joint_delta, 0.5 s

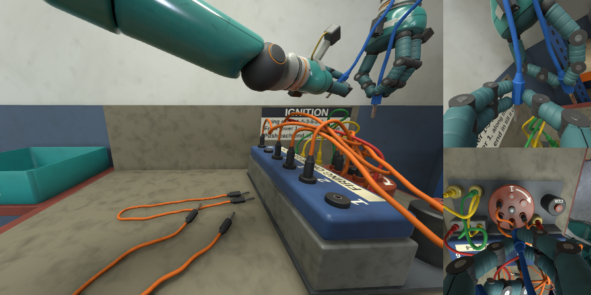R joints 121 75 -102 69 -58 96 14, 516 -371 1118, -8 12 -99, -100 -4 8, 2, tips 0 -11 144, 12 8 146, -12 10 146. L joints 111 17 -93 71 128 17 32, 559 -311 1140, 39 -92 -1, -75 -32 -58, 10, tips 0 14 145, 12 -12 147, -12 -12 147. Torso joints 468. Base. Head -4 13. Camera 200 -7 1070, 97 -7 -23, -7 -100 0

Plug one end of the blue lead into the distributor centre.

R392485506497538428436498t500521489i500483491m500481491 L499500501499498499501490t500486494i500511496m500512496
